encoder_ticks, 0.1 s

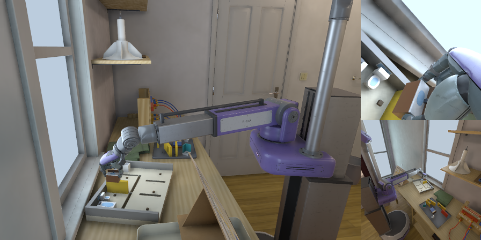R joints -23 86 212 -31 -60 29, 791 233 941, -2 -28 -96, 100 -3 -2, 29, tips 15 13 122, 16 79 123, 6 34 79, -8 30 71, -17 31 64. Torso joints 692. Base. Camera 424 1068 1471, 8 -95 -30, -100 -9 1
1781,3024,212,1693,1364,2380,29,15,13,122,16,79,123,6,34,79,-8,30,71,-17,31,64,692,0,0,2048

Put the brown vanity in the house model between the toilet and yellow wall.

1780,3018,213,1691,1367,2384,14,15,16,122,15,73,123,6,34,78,-8,30,71,-16,31,64,692,0,0,2048
